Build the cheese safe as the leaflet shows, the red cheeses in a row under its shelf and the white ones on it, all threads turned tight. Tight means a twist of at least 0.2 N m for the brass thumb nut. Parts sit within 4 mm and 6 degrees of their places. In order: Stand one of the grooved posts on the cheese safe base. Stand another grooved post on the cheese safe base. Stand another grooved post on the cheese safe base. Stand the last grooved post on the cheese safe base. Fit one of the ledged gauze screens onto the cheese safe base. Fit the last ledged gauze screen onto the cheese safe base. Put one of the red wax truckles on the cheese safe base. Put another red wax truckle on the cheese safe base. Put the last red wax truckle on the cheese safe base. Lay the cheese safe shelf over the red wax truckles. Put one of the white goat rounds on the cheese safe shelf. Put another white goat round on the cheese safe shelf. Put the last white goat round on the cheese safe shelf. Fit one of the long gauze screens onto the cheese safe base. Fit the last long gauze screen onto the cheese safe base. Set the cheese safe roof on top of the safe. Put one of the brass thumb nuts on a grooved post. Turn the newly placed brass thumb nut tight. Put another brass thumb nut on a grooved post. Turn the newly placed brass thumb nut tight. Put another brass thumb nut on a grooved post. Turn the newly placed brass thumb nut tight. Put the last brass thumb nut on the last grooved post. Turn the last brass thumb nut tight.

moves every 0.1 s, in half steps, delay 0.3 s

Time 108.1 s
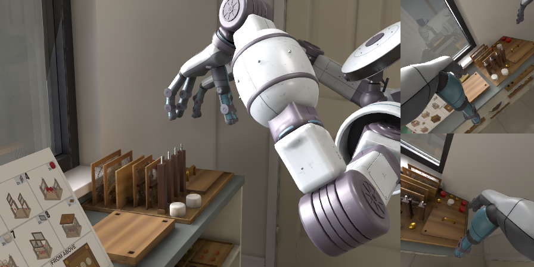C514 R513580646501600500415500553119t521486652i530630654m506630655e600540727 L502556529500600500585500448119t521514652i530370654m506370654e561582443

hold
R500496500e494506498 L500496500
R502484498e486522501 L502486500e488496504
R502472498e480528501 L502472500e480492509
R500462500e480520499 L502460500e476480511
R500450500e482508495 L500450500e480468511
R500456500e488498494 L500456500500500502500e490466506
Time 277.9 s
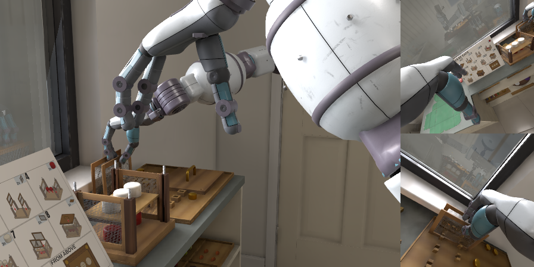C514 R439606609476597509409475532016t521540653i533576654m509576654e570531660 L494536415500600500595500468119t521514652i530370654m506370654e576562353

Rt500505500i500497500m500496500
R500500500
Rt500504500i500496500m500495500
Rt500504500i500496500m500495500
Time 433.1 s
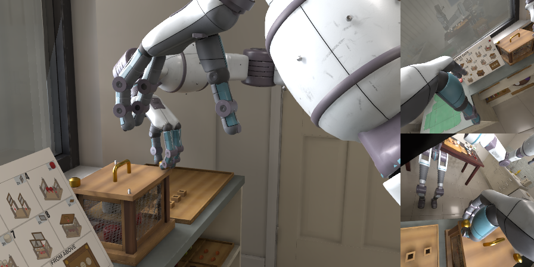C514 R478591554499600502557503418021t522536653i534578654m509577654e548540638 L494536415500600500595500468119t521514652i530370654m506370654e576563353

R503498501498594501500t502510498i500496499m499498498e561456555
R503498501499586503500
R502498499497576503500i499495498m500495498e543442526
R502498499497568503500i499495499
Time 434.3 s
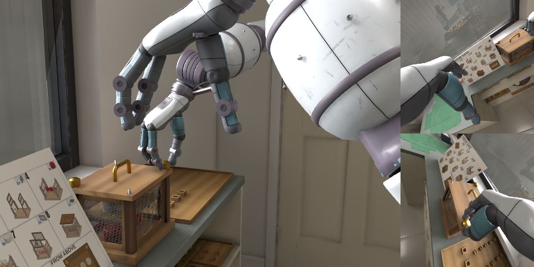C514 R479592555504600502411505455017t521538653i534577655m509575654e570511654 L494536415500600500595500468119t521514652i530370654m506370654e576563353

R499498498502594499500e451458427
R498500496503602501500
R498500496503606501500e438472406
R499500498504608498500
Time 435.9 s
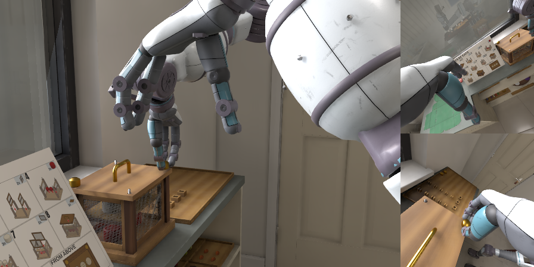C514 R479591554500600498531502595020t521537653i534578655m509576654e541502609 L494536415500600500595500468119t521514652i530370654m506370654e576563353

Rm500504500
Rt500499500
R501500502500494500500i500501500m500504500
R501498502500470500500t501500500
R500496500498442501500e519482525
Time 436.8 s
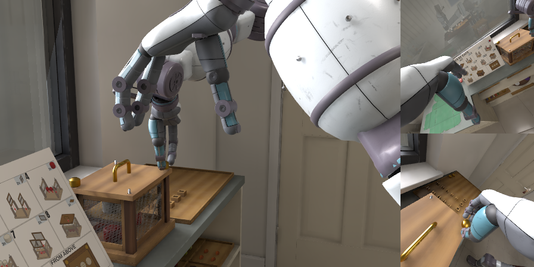C514 R478591553501600497501503600029t521533653i534583655m509583654e545499614 L494536415500600500595500468119t521514652i530370654m506370654e576563353

R501500502498392501500e558506595
R501500502498392501500
R502500504496396502500e563526595
R502502504496400502500
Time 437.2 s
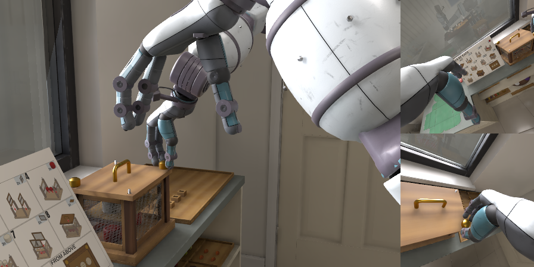C514 R479591554504600499430504571029t522533653i534583655m509583654e555497630 L494536415500600500595500468119t521514652i530370654m506370654e576563353

R501500502496410502500e550522564
R501500502496422502500e540512546
R498498501496428500500
R498500501497430499500
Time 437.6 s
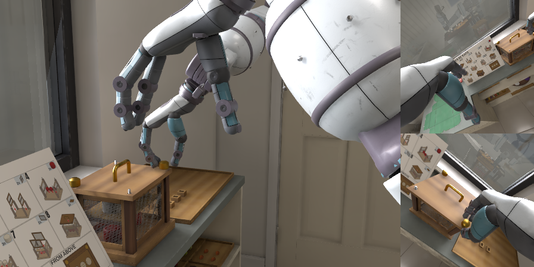C514 R479591554505600502400505504029t522533653i534583655m509583654e566502646 L494536415500600500595500468119t521514652i530370654m506370654e576563353

R496502502497434499500e509542529
R496500502497436499500
R498500501497436499500e492592527
R500502500497434499500e483612522
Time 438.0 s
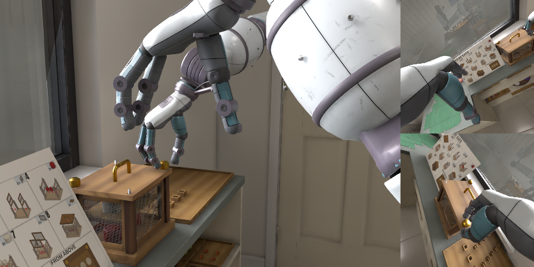C514 R479591554504600504413505452029t522533653i534583655m509583654e570508653 L494536415500600500595500468119t521514652i530370654m506370654e576563353

R499504503497432499500
R496502502497426499500
R497500499499420498500e459556474
R499502498501414497500
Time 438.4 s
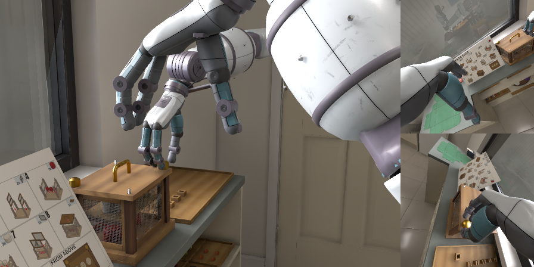C514 R479591554502600504445505416029t522533653i534583655m509583654e567526657 L494536415500600500595500468119t521514652i530370654m506370654e576563353

R498500496501406497500e437538441
R498502496500398496500i500498500m500499501
R498502496500408496500t500504501i500494500m500496501e436520427
R499506498501426497500m500495500
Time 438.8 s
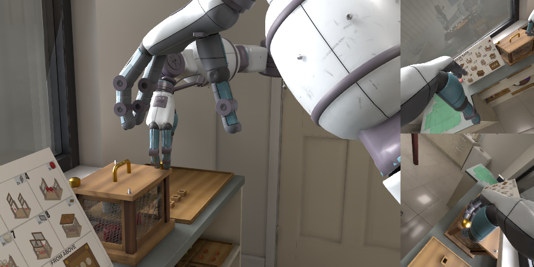C514 R479591555499600504504504400029t522533653i534583655m509583654e557537649 L494536415500600500595500468119t521514652i530370654m506370654e576563353

R500502500502456499500t500504500i500494499m500494499
R502498499502486499500t500505500i500494500m500494500
R503500501501522497500t500506500i499499500m500495500e509488511
R501500502501554497500t500501500m500498500
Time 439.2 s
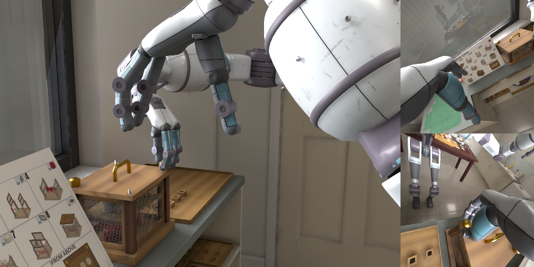C514 R478591554498600501561503420022t522536654i534578655m509579655e547541638 L494536415500600500595500468119t521514652i530370654m506370654e576563353

R501502502502580499500t501504499i499498499m500499499
R501502502500598500500t501507498i499495499m500497498e564480571
R503498501498600501500t502510497i499494498m500496498
R503498501498594501500e561454555
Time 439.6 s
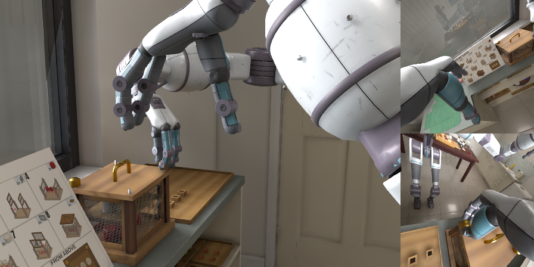C514 R478591554499600503541503409019t521537654i534577655m509576655e553539644 L494536415500600500595500468119t521514652i530370654m506370654e576563353

R503498501498586501500
R502498499499576503500
R502498499499570503500e534434514
R502498499499570503500 Le506498498
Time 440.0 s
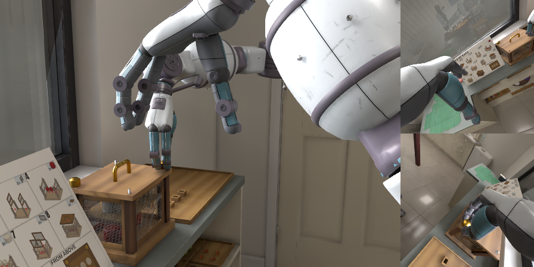C514 R478592554502600505479505402017t521538653i533576655m509576655e562533653 L494536415500600500595500468119t521514652i530370654m506370654e576563353

R503498501499568503500
R502498499499566503500e507468495
R502498499500568500500e494518500
R500498500500574500500e482542499
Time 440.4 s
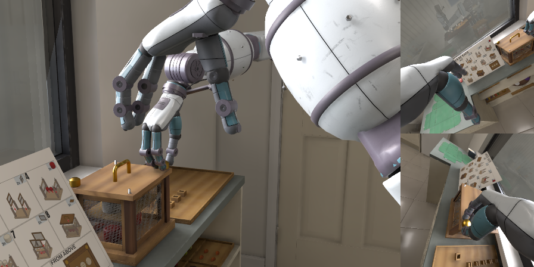C514 R479592555504600504427505432018t521538653i533576655m509576655e570516656 L494536415500600500595500468119t521514652i530370654m506370654e576562353

R500498500501580502500
R501498497501586502500
R500498496503592501500
R501498497503598501500e441474429
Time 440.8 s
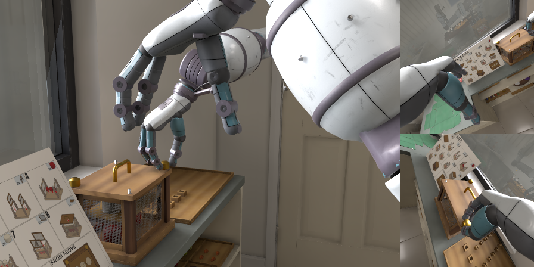C514 R479592555505600502405505470017t521538653i533576655m509576655e568520655 L494536415500600500595500468119t521514652i530370654m506370654e576562353

R499498498502604499500e436472418
R499498498502608499500
R498498496504610498500e434480402
R500500496504610498500e446436384
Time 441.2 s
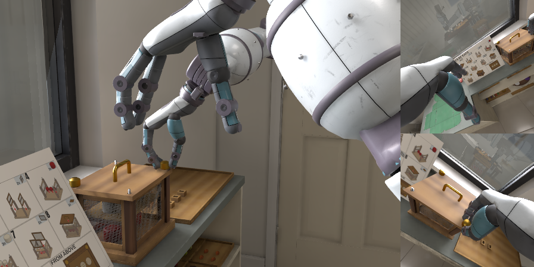C514 R479592554504600499407504535017t521538653i533576655m509576654e559517646 L494536415500600500595500468119t521514652i530370654m506370654e576562353

R498498496504610498500e460424385
R499496498504606498500e466452401
R500498500504592498500e475470422
R498498501504570498500t502506499i500496499e485470437
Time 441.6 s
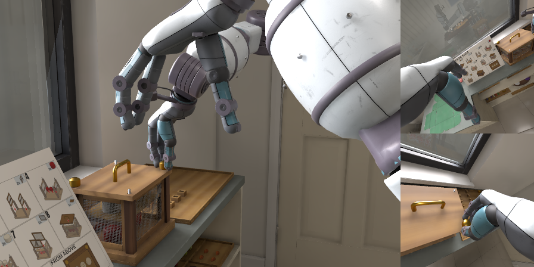C514 R479592554502600496469505595017t521538653i533576655m509576654e545506621 L494536415500600499595500468119t521514652i530370654m506370654e576562353

R500496500502540499500t500502500i500499500m500499500
R500494500t500499500i500501500m500501500
hold
Rt500499500i500501500m500501500
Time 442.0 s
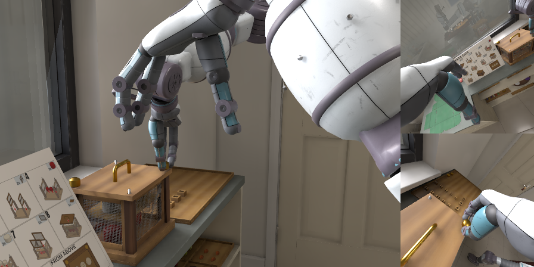C514 R478592554500600497528503596018t521538653i534576655m509576654e541501609 L494536415500600500595500468119t521514652i530370654m506370654e576562353

Ri500501500m500501500
Rt500497500i500504500m500504500
Rt501496500i500505500m500506500
hold
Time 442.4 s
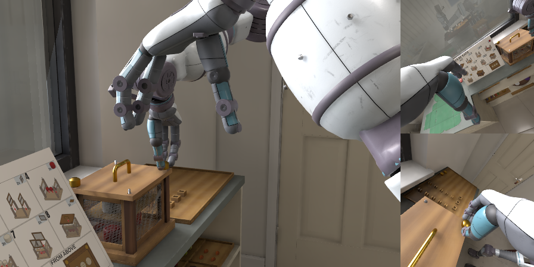C514 R479591554500600497531503595022t521536654i534578655m509578655e541501608 L494536415500600500595500468119t521514652i530370654m506370654e576562353

Rt501499500
hold
R500500500500482500500e506490504
R500498500500456500500
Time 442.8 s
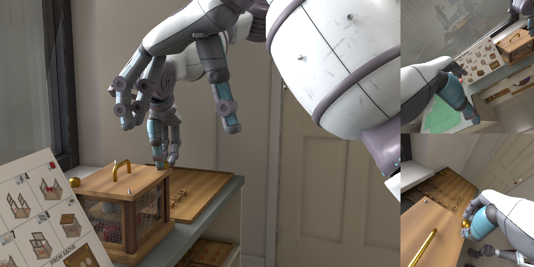C514 R479591554500600497531502595030t521532654i534583655m509583655e541501608 L494536415500600500595500468119t521514652i530370654m506370654e576562353

R503496501500428500500e524478533
R503498501500406500500e536474550
R503498501498396501500
R503500501498392501500e550490581
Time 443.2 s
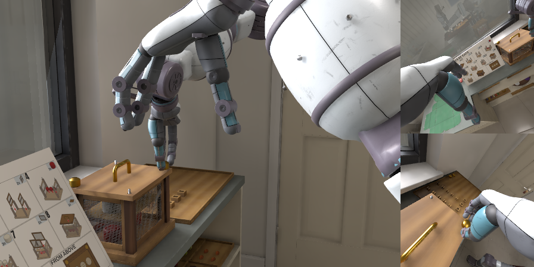C514 R478591554501600497509503600030t521533653i534583655m509584655e543500610 L494536415500600500595500468119t521514652i530370654m506370654e576562353

R501500502498392501500
R501498502498392501500e561510596
R501500502496394502500e563520595
R501498502496396502500
